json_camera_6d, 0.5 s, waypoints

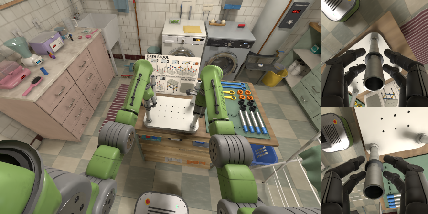R 216 21 751, 0 62 79, 32 -75 58, 35, tips 19 -26 147, 18 26 147, -18 26 147, -18 -26 147. L -80 -13 777, 0 61 79, -70 -57 44, 35, tips 18 26 147, 18 -25 147, -18 -26 146, -18 26 147. Base. Head 8 52. Camera 810, 0 -61 -79
{"right": {"position": [0.216, 0.021, 0.751], "rotation": [-0.946, -0.252, 0.203, 0.323, -0.746, 0.582], "gripper": 0.035, "thumb": [0.019, -0.026, 0.147], "index": [0.018, 0.026, 0.147], "middle": [-0.018, 0.026, 0.147], "ring": [-0.018, -0.026, 0.147]}, "left": {"position": [-0.080, -0.013, 0.777], "rotation": [-0.718, 0.548, -0.430, -0.696, -0.568, 0.439], "gripper": 0.035, "thumb": [0.018, 0.026, 0.147], "index": [0.018, -0.025, 0.147], "middle": [-0.018, -0.026, 0.146], "ring": [-0.018, 0.026, 0.147]}, "base": [0.000, 0.000, 0.000], "head": [0.137, 0.908]}

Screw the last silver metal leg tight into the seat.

{"right": {"position": [0.215, 0.021, 0.751], "rotation": [-0.657, 0.594, -0.465, -0.754, -0.517, 0.405], "gripper": 0.035, "thumb": [0.019, -0.026, 0.147], "index": [0.018, 0.025, 0.147], "middle": [-0.018, 0.026, 0.147], "ring": [-0.018, -0.026, 0.147]}, "left": {"position": [-0.081, -0.013, 0.777], "rotation": [0.377, 0.733, -0.566, -0.926, 0.296, -0.234], "gripper": 0.035, "thumb": [0.018, 0.026, 0.147], "index": [0.018, -0.025, 0.147], "middle": [-0.018, -0.026, 0.146], "ring": [-0.018, 0.026, 0.147]}, "base": [0.000, 0.000, 0.000], "head": [0.137, 0.908]}
